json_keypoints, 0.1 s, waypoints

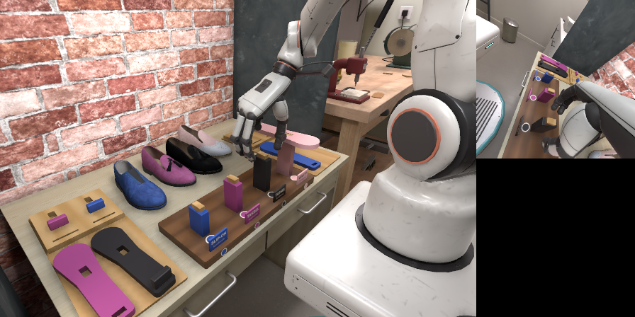R 442 -94 154, -2 -7 -100, 33 94 -8, 68, tips 21 22 176, 34 111 178, 9 111 178, -14 58 93, -31 56 84. Base. Camera 28 453 495, 60 -64 -48, -73 -68 0
{"arm": {"points": [444.1, -84.8, 273.3, 427.6, -135.0, 157.0, 456.4, -52.5, 150.3], "thumb": [21.3, 22.3, 176.4], "index": [33.9, 111.0, 177.9], "middle": [9.4, 111.5, 177.6], "ring": [-14.0, 57.5, 93.2], "little": [-30.7, 55.7, 84.2]}, "base": [0.0, 0.0, 0.000]}

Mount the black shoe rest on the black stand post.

{"arm": {"points": [461.7, -100.5, 298.7, 408.8, -136.2, 187.9, 482.7, -90.9, 173.0], "thumb": [21.4, 21.9, 176.4], "index": [33.8, 111.5, 177.9], "middle": [9.4, 111.6, 177.6], "ring": [-14.1, 57.6, 92.7], "little": [-29.8, 55.9, 84.0]}, "base": [-0.1, -0.4, 0.000]}
